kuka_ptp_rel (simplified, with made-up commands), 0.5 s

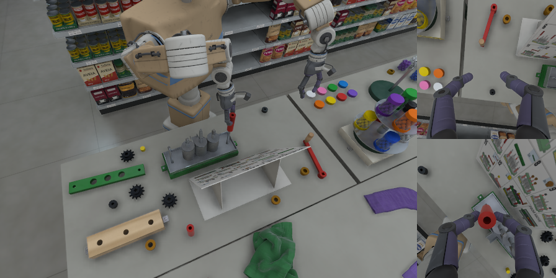R joints 125 17 -115 133 -60 1 -82, 328 -142 230, 25 7 -97, 27 -96 0, 22, tips 0 -19 146, 0 20 146. L joints 114 5 -115 61 -67 24 -146, 544 131 276, 24 -11 -97, -43 -90 0, 51, tips 0 34 146, 0 -34 147. Torso joints 594. Base. Camera 533 -680 944, -27 47 -84, 84 54 3

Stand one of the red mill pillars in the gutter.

R: PTP_REL {A1 -8.91, A2 -3.38, A3 -6.14, A4 -2.38, A5 2.34, A6 -11.04, A7 -1.29}
R: GRIP(6.6)
L: PTP_REL {A1 0.11, A2 0.02, A3 0.04, A4 0.06, A5 -0.07, A6 0.04, A7 0.01}
